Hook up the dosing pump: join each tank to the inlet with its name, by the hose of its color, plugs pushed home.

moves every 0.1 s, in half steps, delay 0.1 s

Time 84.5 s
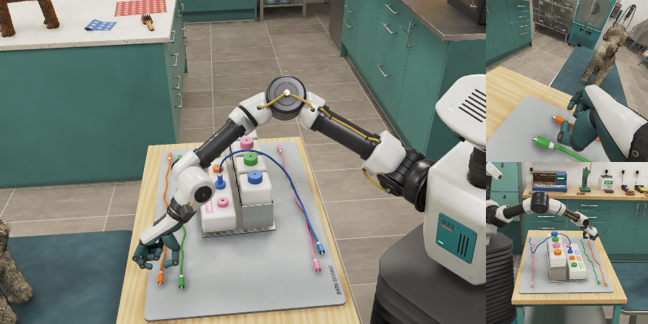C535 R445715448503593464400500493013t517527606i517567608m507543574r490540566l478539559e525635512

hold
hold
hold
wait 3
R503494500
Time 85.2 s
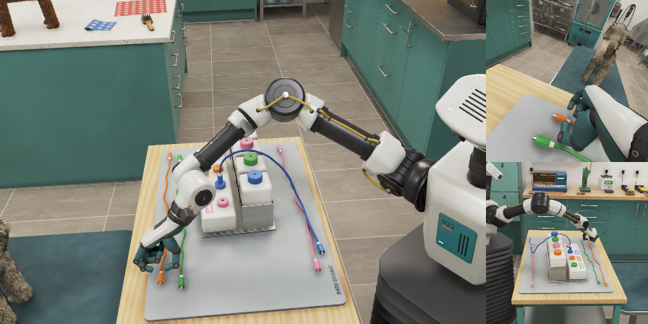C535 R445716448503593464400500494013t517527606i517567608m507543574r490540566l478539559e525636512

hold
hold
hold
R506502500501500501500
R507510499504500502500
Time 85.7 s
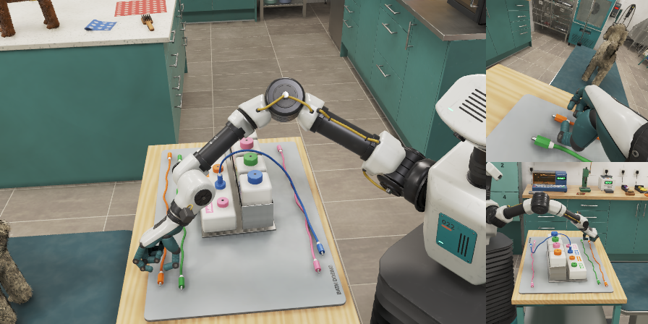C535 R445716448502593464400500494013t517527606i517567608m507543574r490540566l478539559e525636512

R507518499507500502500
R507520499506500500500
R506518500
R504510502
